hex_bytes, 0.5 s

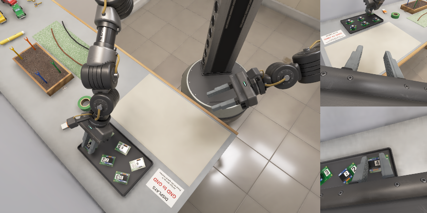R -281 692 195, -45 76 -47, -74 -1 68, 26. L 148 598 318, -90 40 -18, -12 18 98, 48. Camera 1556, -4 89 45, 100 4 0

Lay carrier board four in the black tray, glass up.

7767F98917EC8017EEA7C800800801800800800903
